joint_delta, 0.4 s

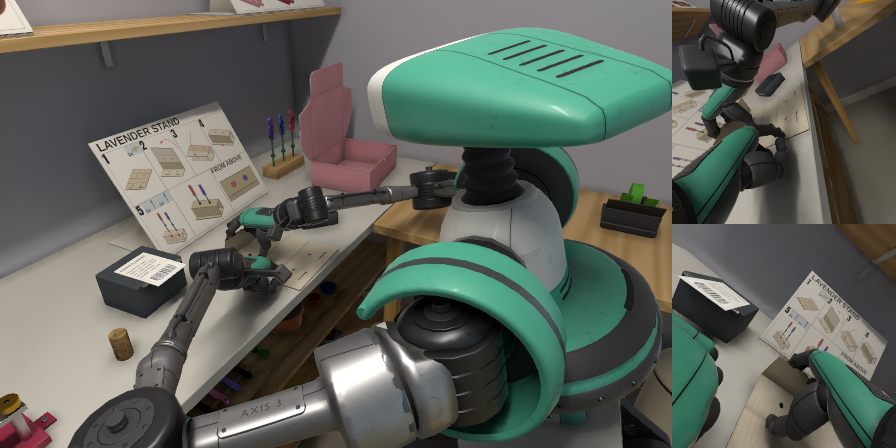R joints 72 43 -64 117 14 -74 67, 614 -95 35, 38 2 -92, 92 3 38, 56, tips 15 12 124, 24 83 125, 6 83 125, -10 40 66, -22 39 59. L joints 92 46 -85 111 88 -43 -13, 501 -4 -1, 4 -16 -99, -29 94 -16, 0, tips 32 -78 94, 29 -110 121, 6 -40 64, -10 -37 59, -22 -37 55. Torso joints 124. Base. Camera 45 533 556, 41 -77 -49, -89 -47 -2

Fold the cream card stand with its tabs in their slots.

R501500501499507499496485t500500500i499492500m500497499r500500500l500500499 L506487487489482479517500i496517504m500500500r500500500l500500501 B500500500
